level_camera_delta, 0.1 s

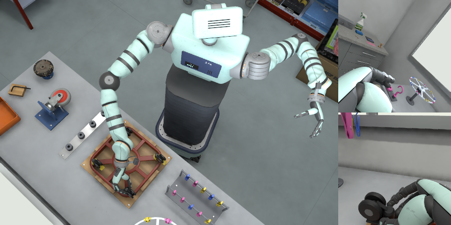R -132 1386 222, 45 74 -50, -74 0 -67, 19, tips 15 23 104, 19 55 106, -1 54 105. L 601 1128 438, -79 19 -58, -61 -13 78, 81, tips 13 10 103, 18 -89 104, 3 -89 105. Base. Camera 2313, 4 92 40, 100 -4 0

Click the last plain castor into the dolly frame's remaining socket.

R499498501500500500506t499496500i499504500m502505500 L500500500 B500500500
